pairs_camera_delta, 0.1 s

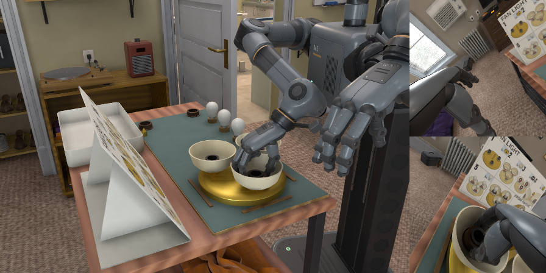R 129 95 866, -1 92 40, -99 5 -16, 43, tips 10 19 123, 26 78 125, 6 78 124, -14 43 56. L 225 18 527, 4 91 42, 88 -23 42, 96, tips 17 13 122, 29 -106 123, 6 -107 125, -18 -107 121. Camera 518, -3 -91 -41

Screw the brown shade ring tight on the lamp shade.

R: position x=+0 y=-4 z=-1 rotation rx=+0.0 ry=+0.1 rz=+0.1 grip=+2 thumb thumb_x=+0 thumb_y=-1 thumb_z=+0 index index_x=+0 index_y=+0 index_z=+0 middle middle_x=+0 middle_y=+1 middle_z=+0 ring ring_x=+0 ring_y=-1 ring_z=+0 | L: position x=+0 y=+0 z=+0
